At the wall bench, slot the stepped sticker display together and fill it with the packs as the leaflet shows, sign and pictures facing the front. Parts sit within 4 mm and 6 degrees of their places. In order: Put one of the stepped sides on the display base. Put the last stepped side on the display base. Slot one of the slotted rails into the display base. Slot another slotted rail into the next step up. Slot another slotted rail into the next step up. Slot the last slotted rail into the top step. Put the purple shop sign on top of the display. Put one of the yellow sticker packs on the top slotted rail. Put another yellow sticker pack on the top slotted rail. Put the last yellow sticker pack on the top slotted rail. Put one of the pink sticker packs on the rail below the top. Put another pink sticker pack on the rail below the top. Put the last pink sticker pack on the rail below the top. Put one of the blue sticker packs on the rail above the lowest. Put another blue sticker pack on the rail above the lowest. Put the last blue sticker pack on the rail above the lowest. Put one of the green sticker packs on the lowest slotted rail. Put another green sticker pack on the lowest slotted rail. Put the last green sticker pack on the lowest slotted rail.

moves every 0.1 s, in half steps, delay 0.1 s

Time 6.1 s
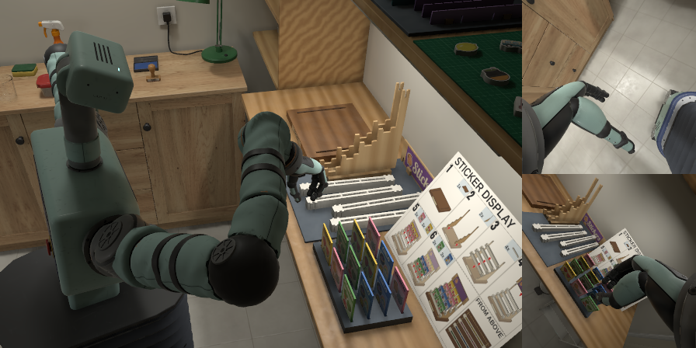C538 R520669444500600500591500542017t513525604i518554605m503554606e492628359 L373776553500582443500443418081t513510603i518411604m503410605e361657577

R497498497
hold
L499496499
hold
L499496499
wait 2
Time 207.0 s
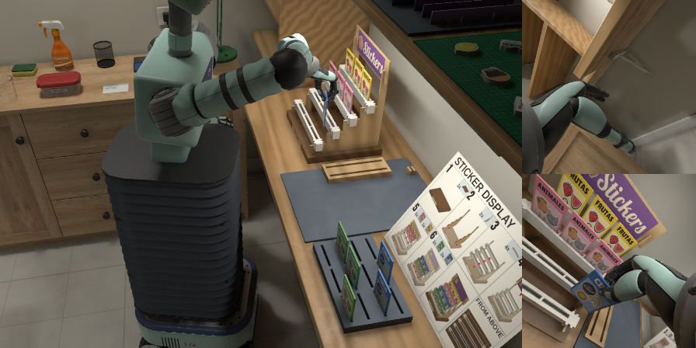C538 R548695595507600502599493511000t513534604i518549606m503546605e514633522 L462781670550582528429557460081t513510603i518411604m503410605e407701692

R488482579501504499500
R492488556
R494496532503502500500
R495498513
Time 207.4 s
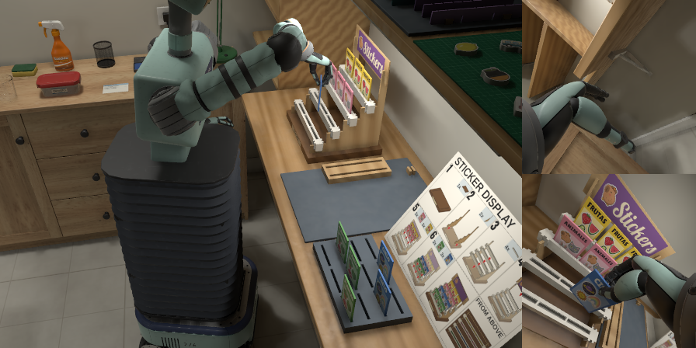C538 R546693611507600502599493508000t513534604i518549606m503546605e512633535 L461781671550582528429557460081t513510603i518411604m503410605e407701692

hold
hold
hold
B500500501
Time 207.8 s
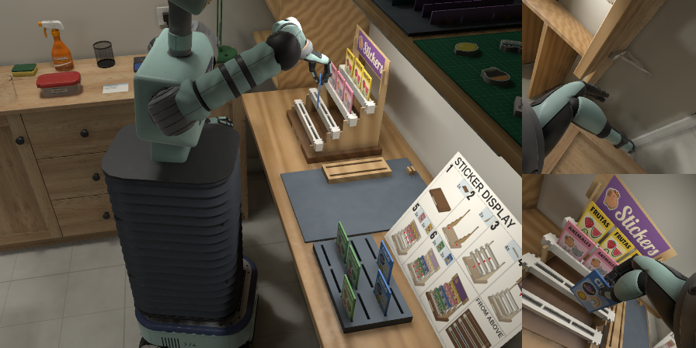C538 R546693612507600503599493507000t513534604i518549606m503546605e512633536 L461781670550582528429557460081t513510603i518411604m503410605e407701692

B503504511
B507510528
B510514541
B511515544
